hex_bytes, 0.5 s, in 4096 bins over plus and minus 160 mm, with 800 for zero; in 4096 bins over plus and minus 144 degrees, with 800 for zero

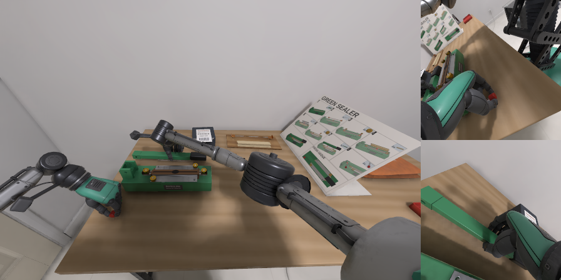R -165 450 481, 0 100 0, -2 0 100, 25, tips 15 26 125, 21 66 125, 4 66 125, -12 66 121, -28 64 109. L -311 479 225, 0 99 -11, -100 0 -1, 4, tips 15 -34 124, 16 -61 125, 7 -45 62, -10 -42 56, -22 -41 51. Base. Head -12 29. Camera 496, 2 60 80, 100 -3 0

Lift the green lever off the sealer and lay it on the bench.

80080386B8147F97F0E4B800800800800800800800800800800800800800800800800800800800800800FFF7F38798207F478981F800800800800800800800800800800800800800800
